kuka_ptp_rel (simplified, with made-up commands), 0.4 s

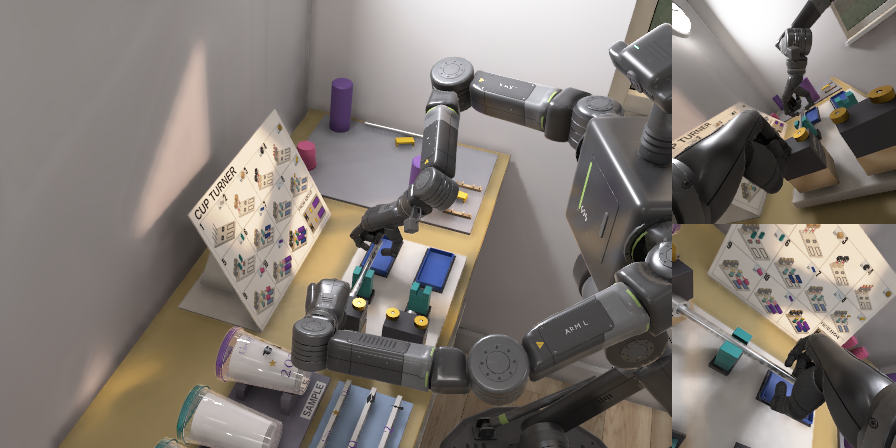R joints 85 43 -104 120 40 -87 108, 445 -177 874, 0 0 -100, 92 -40 0, 14, tips 17 27 106, 17 68 108, 7 44 74, -10 40 65, -22 39 59. L joints 68 18 -64 43 133 -83 -91, 536 36 917, -16 -53 -84, 18 82 -55, 0, tips 21 -44 80, 17 -51 125, 6 -43 75, -10 -40 67, -22 -39 60. Torso joints 299. Base. Camera 669 1136 2029, -8 -77 -63, -100 6 6

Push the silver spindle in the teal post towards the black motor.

R: PTP_REL {A1 0.54, A2 6.82, A3 -2.27, A4 6.70, A5 -2.31, A6 0.36, A7 0.51}
R: GRIP(14.3)
L: PTP_REL {A1 -0.06, A2 -0.15, A3 0.00, A4 -0.42, A5 0.01, A6 -0.14, A7 -0.26}
L: SET_index({index_x 0.8, index_y 1.1, index_z -0.7})
SET_torso({t1 1.0})
